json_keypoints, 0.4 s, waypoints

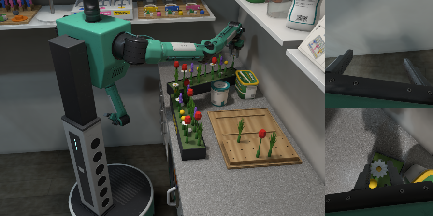R 855 -383 1081, 25 2 -97, 5 -100 -1, 36. L 330 286 586, 24 86 -44, 59 -49 -64, 110. Base. Camera -894 -1175 1939, 65 52 -56, 62 -79 -2
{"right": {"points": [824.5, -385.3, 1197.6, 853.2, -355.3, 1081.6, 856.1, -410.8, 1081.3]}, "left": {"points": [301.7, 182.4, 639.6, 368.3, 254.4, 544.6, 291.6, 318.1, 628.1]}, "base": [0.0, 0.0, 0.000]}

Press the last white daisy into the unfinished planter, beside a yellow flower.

{"right": {"points": [823.7, -385.7, 1181.7, 852.6, -360.4, 1065.7, 854.9, -406.3, 1065.4]}, "left": {"points": [301.5, 182.5, 639.6, 368.2, 254.4, 544.7, 291.5, 318.1, 628.2]}}
